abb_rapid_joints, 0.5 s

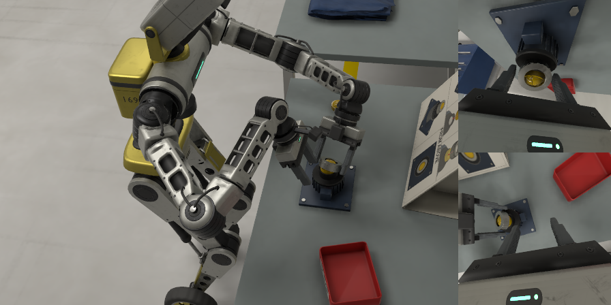R joints 75 52 -57 123 -109 103 65, 441 -211 179, 41 -2 -91, -6 -100 0, 62. L joints 67 2 -57 61 -93 86 120, 482 -104 85, -23 -57 -79, 93 -36 0, 72. Torso joints 393. Base. Camera 596 -1172 1315, -24 64 -73, 97 24 -11
T_ROB_R: MoveAbsJ [75.4,52.3,-57.2,122.8,-109.4,103.3,64.6], vmax, fine, tool0;
T_ROB_R: g_MoveTo 62.2;
T_ROB_L: MoveAbsJ [66.9,1.7,-56.7,61.4,-93.2,85.9,119.9], vmax, fine, tool0;
T_ROB_L: g_MoveTo 72.2;
Set_torso [393.5];
Set_base [0.0,0.0,0.0];

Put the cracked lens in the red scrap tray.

T_ROB_R: MoveAbsJ [75.4,52.3,-57.2,122.8,-109.3,103.4,64.7], vmax, fine, tool0;
T_ROB_L: MoveAbsJ [68.5,2.1,-56.0,61.9,-92.2,87.4,120.9], vmax, fine, tool0;
T_ROB_L: g_MoveTo 48.2;
